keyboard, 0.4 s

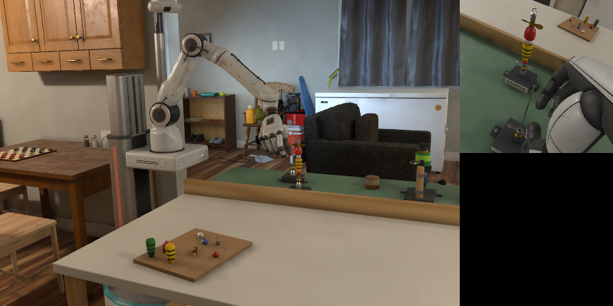R 226 427 1876, 34 93 -12, -33 -1 -94, 12, tips 24 42 155, 25 91 156, 9 61 101, -14 58 87, -31 56 78. Base. Camera 535, -1 21 98, 100 3 0

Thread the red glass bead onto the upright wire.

> a36 r19 s79 i1 q8 j4 middle 0 -1 2 ring 0 0 5 little 0 1 3
